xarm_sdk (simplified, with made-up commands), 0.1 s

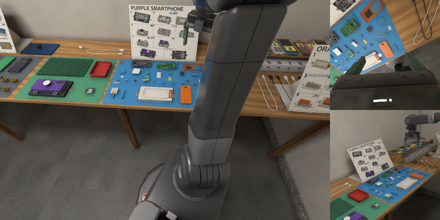R 476 203 248, 0 0 -100, 0 -100 0, 110. Base. Camera -105 33 598, 51 29 -81, 50 -87 0
arm.set_servo_cartesian([476.1, 202.8, 248.2, -179.8, 0.1, 0.0])
arm.set_gripper_position(850)
base.move(0.0, 0.0, 0.0)

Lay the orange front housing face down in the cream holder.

arm.set_servo_cartesian([475.4, 207.4, 247.4, -180.0, 0.1, 0.0])
base.move(-4.5, 40.8, 0.0)
